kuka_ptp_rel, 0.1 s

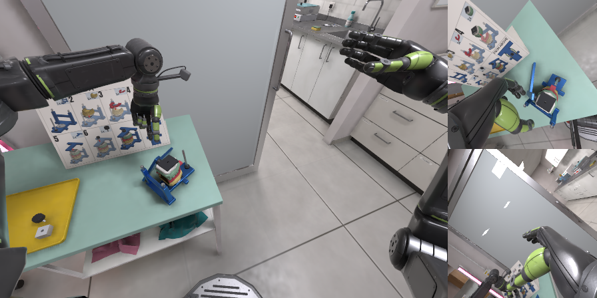R joints 36 34 16 114 90 -64 68, 473 -228 461, 10 99 10, 99 -11 12, 96, tips 15 -12 123, 21 106 124, 4 106 125, -13 107 122, -28 104 102. L joints 108 39 -106 83 96 -100 71, 484 245 207, -59 -9 -81, -66 -53 54, 58, tips 15 -11 125, 24 -83 126, 6 -83 126, -10 -40 66, -21 -39 60. Torso joints 448. Base. Camera 104 5 568, 69 5 -73, 7 -100 0

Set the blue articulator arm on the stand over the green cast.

L: PTP_REL {A1 -0.96, A2 0.54, A3 0.60, A4 -2.55, A5 2.46, A6 -1.01, A7 2.58}
L: GRIP(57.8)
